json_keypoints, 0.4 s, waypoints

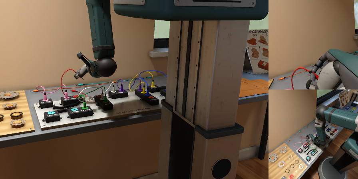R 182 -497 123, 62 -56 -56, -55 -81 20, 0, tips 18 37 105, 19 54 107, 6 45 63. Base. Camera 354 644 426, -34 -89 -31, -94 35 2
{"arm": {"points": [108.4, -430.1, 189.4, 187.9, -489.0, 120.6, 176.8, -505.1, 124.6], "thumb": [18.0, 36.9, 105.1], "index": [18.9, 54.0, 107.4], "middle": [6.4, 45.1, 63.0]}, "base": [0.0, 0.0, 0.000]}

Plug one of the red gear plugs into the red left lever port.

{"arm": {"points": [101.6, -427.5, 162.4, 181.0, -488.4, 95.5, 169.8, -504.4, 99.7], "thumb": [21.2, 53.0, 96.0], "index": [23.1, 38.4, 95.5], "middle": [6.4, 45.3, 63.1]}}
